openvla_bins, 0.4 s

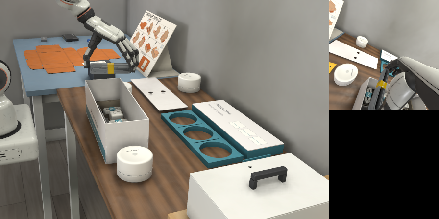R -204 -166 1452, -5 91 41, 100 1 10, 136, tips 22 -20 171, 30 155 172, 6 152 174, -18 151 172, -39 146 146. Base. Camera 655, 5 -91 -41

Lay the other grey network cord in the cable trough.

130 126 133 126 152 138 255 128 128 128 128 128 128 128 128 128 128 128 128 128 128 128 128 128 128
